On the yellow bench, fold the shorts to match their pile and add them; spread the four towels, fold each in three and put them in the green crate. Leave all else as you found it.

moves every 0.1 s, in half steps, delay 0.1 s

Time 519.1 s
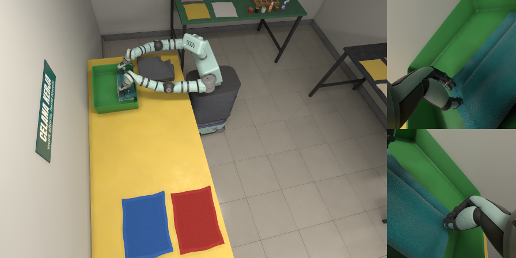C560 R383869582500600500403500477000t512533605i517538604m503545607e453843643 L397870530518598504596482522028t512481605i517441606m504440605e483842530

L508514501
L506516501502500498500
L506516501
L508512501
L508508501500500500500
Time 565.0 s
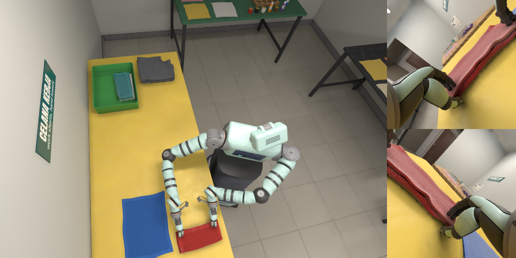C560 R514880283508594467521466408025t513521605i517558606m504558605e491842390 L563880297508594466480534592025t513479605i517441605m503442605e626823327

R505498495t500504500i500493500m500495500 L503498495t500495500i500505500m500505500
R505498495t500504500i500493500m500495500 L505498495t500495500m500505500
R503498493t500504500i500493499 L505498495t500495500i500505500m500505500
R503498493t500505500i500492499m500495500 L503498495t500494500i500505500m500505500
R503498495t500505500i500493499m500496500 L503498493t500494500i500505500m500505500
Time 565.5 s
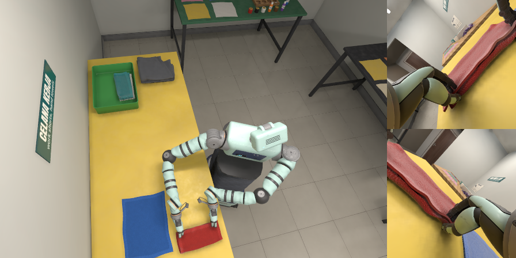C560 R515880281508594467521466408010t513527605i517549606m504550605e492842389 L564880295508594466480535592011t513472605i517448605m503449605e627823327

R503500495t500505499i500494499m500496500 L503500495t500492499i500506500m500505500
R504500497t500505500i500493499m500495500 L504500497t500493499i500506500m500506500
Rt500502499i500496499m500495500 L504500497t500496498i500508499m500507499
Ri500497499m500494499 Li500509499m500508499
Rm500493499 Lt500491498i500506498m500504498
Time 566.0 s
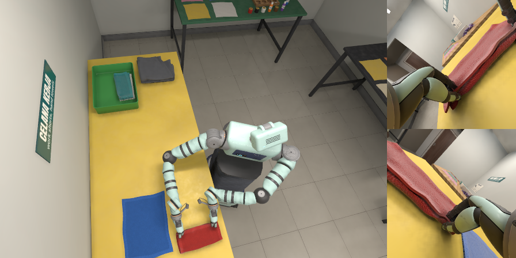C560 R515880280508594467521466408006t513528606i518545606m504546606e493843388 L564880294508594466480535592006t513471606i518452607m503453607e627823327

Rt500508498i499495498m500497498 Lt501485496i499508497m500504497
Rt501514496i499492497m500496497 Lt501481494i499509495m501505496
Rt501519494i499489496m500495496 Lt502480493i499510495m501506496
Lm501507497
R502500500
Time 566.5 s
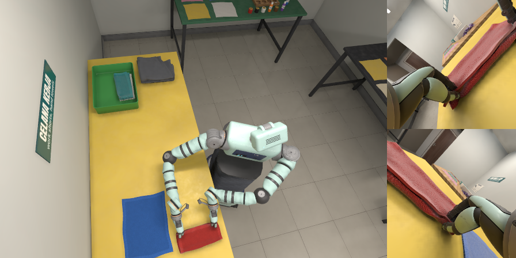C560 R515880280508594467521466408004t513528605i518545606m503545606e493843388 L564880294508594466480535592000t513467605i517455606m504454606e627823327

Li499511496
hold
Lt501485494i499510496m500506497
L502496502t501494497i500502498m500499498
R502498502 L502494502t500508499i501491499m500490499
R502496502 L503490504t500515500i501486500m500486500
R502492502 L501488506t500517500i500486500m500487500
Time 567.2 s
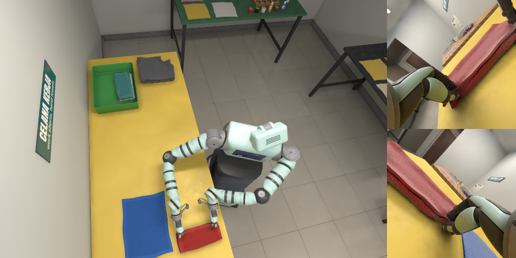C560 R515880280508594467521466408004t513528605i518544606m503545605e493843387 L564880294508594466480535592002t513467604i517453605m504451605e627823327

R502488502 L499488508t500511500
R502488502 L498490511t500504500i500497500m500498500
R504486501 L496492513500498500500
R504486499 L496494511
R504486499 L496496511
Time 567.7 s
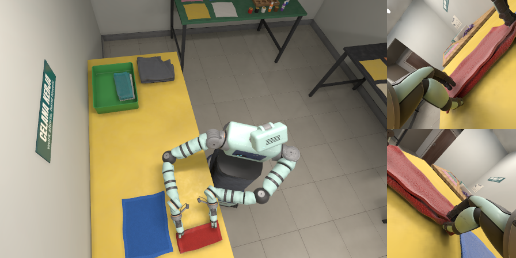C560 R515878280508594467521466408003t513529605i518544606m503545605e492842387 L563878296508594466479534592030t513482605i518439606m504439605e626822327

R504486501 L495496509
R504486501 L495498505
R504486499 L496502503
R504488499 L501506504
R504490499 L502506502
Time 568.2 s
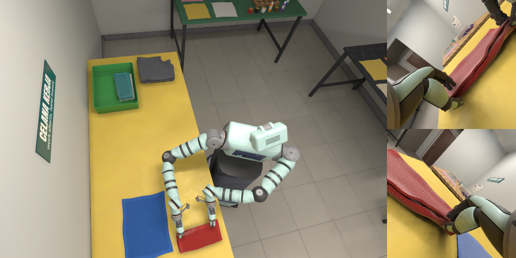C560 R515875279508594467521466408003t513529605i518544606m503545605e492840387 L561878297508594467479534592029t513482605i518440606m504440605e624823329

R504490501 L502504500
L502502502
hold
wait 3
L504500499t500498500i500503500m500502500
L504500497t500494500i500506500m500505500
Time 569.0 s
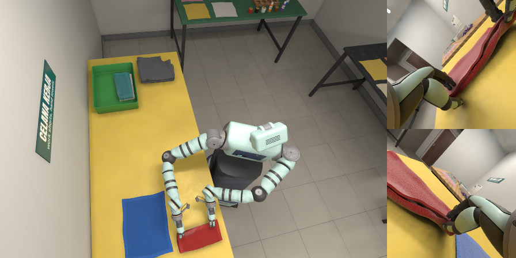C560 R516874279508594467521466408003t513529605i518544606m503545605e492840387 L561880297508594467479534592029t513481605i518440606m504440605e624824330

L505500495i500506500
L505500493t500495500i500506500m500505500
L505500491t500496500i500507500m500505500
L505500491t500496500i500506500m500505500
L505502493t500496500i500507499m500505500
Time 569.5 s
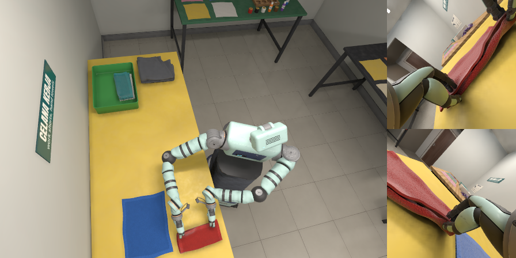C560 R516874279508594467521466408003t513529605i518544606m503545605e492840387 L561880295508594467479534592014t513474604i518447606m504447605e624824330

L505502493t500496500i500507499m500505500
L505502493t500495500i500507500
L505504495t500494500m500504501
L504504497t500493499i500508498m500504500
Lt500497499i499504499m500505500
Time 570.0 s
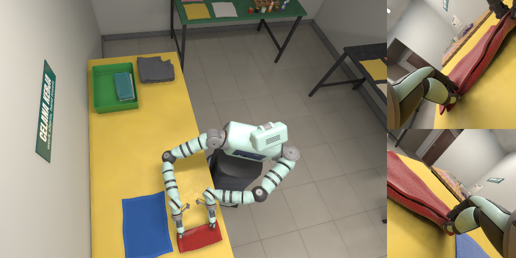C560 R516874279508594467521466408003t513529605i518544606m503545605e492840386 L561880293508594466479535591005t512472605i518454607m504453605e624824329

Lm500506500
Lt501495499i499504499m499500500
Lt502489497i499507497m500501498
L504506501502500502500t502483495i499510496m500503497
L504504501t503481493i499512495m500505497
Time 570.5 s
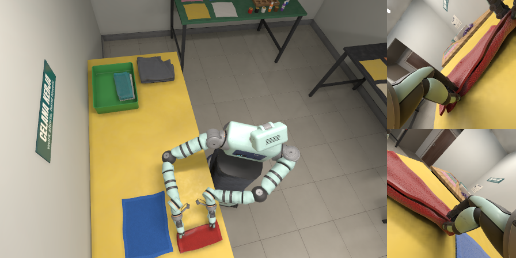C560 R516874279508594467521466408003t513529605i518544606m503545605e492840386 L561880293508594466479535591003t512471605i518455606m503455605e624824329

R502496500 Lt503482494m500505498
hold
L502500502
L502496502
L504488499
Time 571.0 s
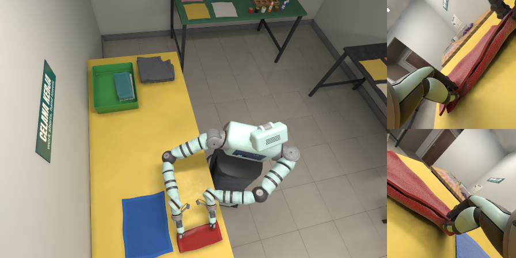C560 R516874279508594467521466408003t513529605i518544606m503545605e492840386 L562880293508594467479534592000t512467604i519455606m503456605e625824329

L504482499
L504478499
L504478499
L504480499
L502484500
